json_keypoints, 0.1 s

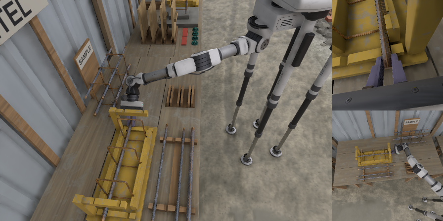R 982 197 17, 25 72 -64, 95 -33 1, 16. Base. Camera 881 903 873, -9 -66 -75, -98 21 -7
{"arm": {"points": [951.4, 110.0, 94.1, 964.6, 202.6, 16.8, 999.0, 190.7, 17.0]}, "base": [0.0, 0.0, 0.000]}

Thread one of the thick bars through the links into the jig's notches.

{"arm": {"points": [950.8, 111.0, 94.1, 971.1, 201.9, 17.7, 990.6, 195.3, 17.9]}}
